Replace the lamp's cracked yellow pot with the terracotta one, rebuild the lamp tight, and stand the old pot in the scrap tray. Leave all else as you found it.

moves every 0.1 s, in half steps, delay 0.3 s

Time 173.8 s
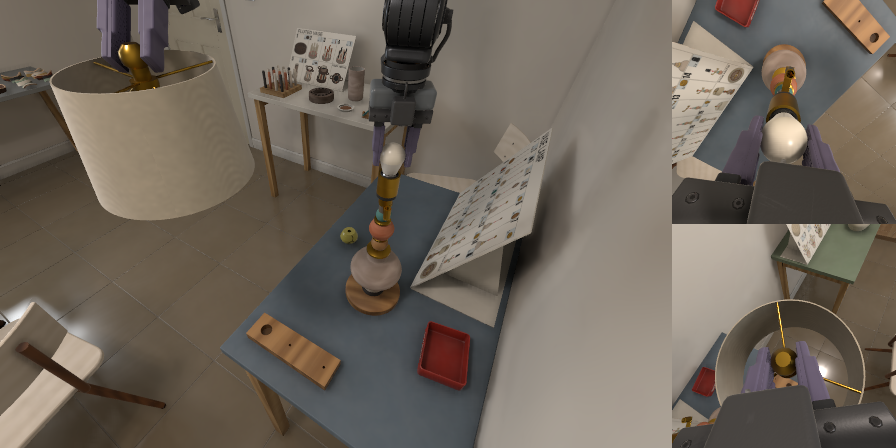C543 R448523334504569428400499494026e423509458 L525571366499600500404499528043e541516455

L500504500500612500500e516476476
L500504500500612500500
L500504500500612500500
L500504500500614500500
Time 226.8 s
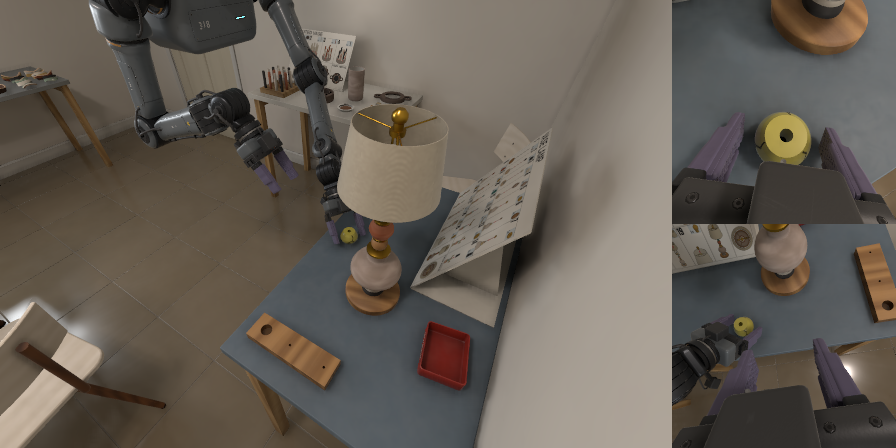C543 R470611405555577467448500415060e366602465 L512668412529571435409500459080e480583524

hold
hold
L500492500
L500470500500500500492
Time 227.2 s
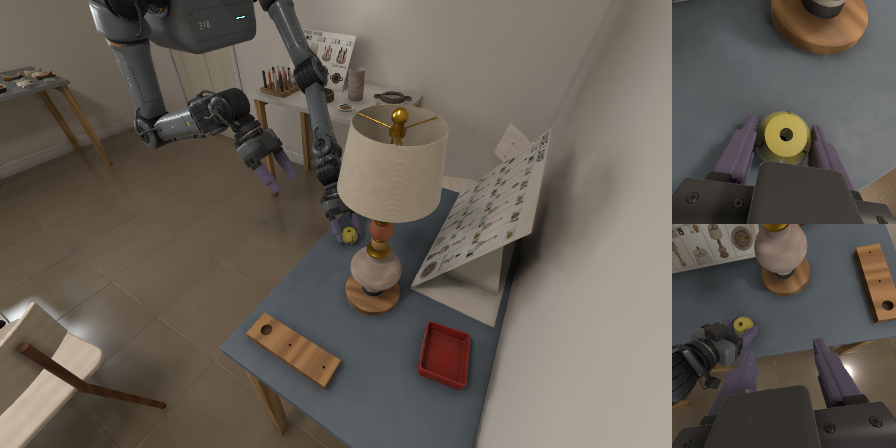C543 R470611405555577467448500415060e366602465 L512668412529571435409500459053e480583524

L498448506
L496438524500502500500e542510565
L488442547500504500500e542512582
L480458571500506500500e535514596
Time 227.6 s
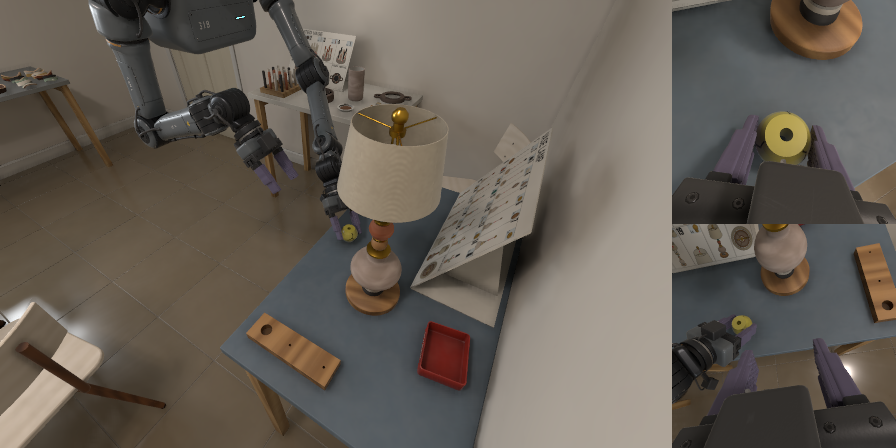C543 R470611405555577467448500415060e366602465 L512662413529571436409500459053e483585529

L474474588500508500500
L472486596500510500500
L472490596500508500500
L471492594500506500500
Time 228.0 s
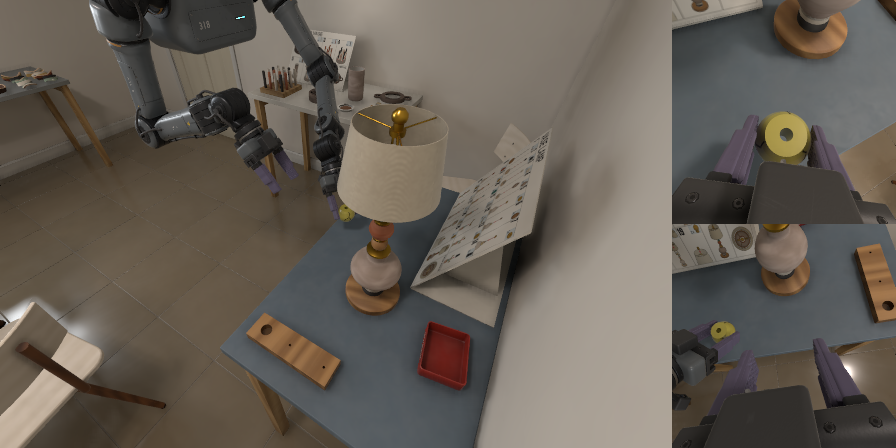C543 R470611405555577467448500415060e367602465 L508652427527571435407500462053e491587550

L471492594500500500500
L469490593499492502500e499490590
L471488587499484502500
L478488571500480500500
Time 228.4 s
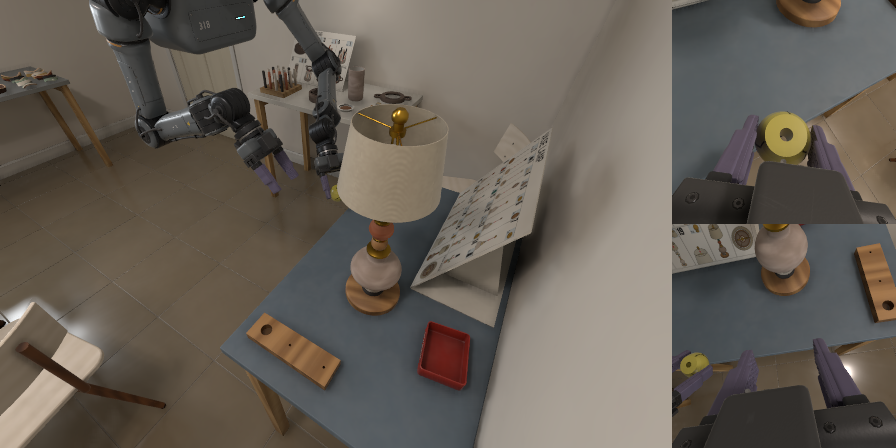C543 R470611405555577467448500415060e367602465 L502650448524571434406500466053e492587572

L483490549500482500500
L492496523
hold
L503500499
